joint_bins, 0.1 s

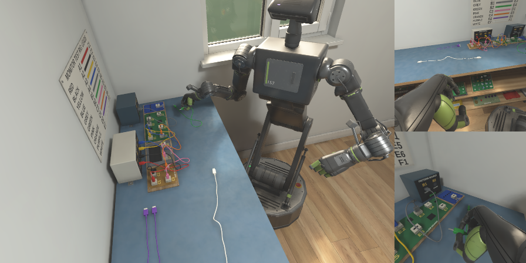R joints -23 12 31 140 -22 -101 103, 232 -507 85, 46 -30 -83, -53 -85 1, 1, tips 18 35 107, 19 56 109, 7 45 63, -10 43 56, -22 41 51. L joints 7 40 14 114 85 -95 -3, 361 259 137, -29 -42 -86, -82 57 0, 15, tips 17 -26 107, 17 -68 108, 7 -44 74, -10 -40 66, -21 -39 60. Torso joints 426. Base. Camera 1125 267 898, -61 -47 -65, -55 83 -9

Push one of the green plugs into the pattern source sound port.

123 129 145 123 140 136 126 0 129 130 126 129 127 126 128 128 128 128 128 128 128 128 128 128 128 128 128 128 128 128 42 128 128 128 128 128 128 128 128 128 128 128 128 128 128 128 128 128 128 128
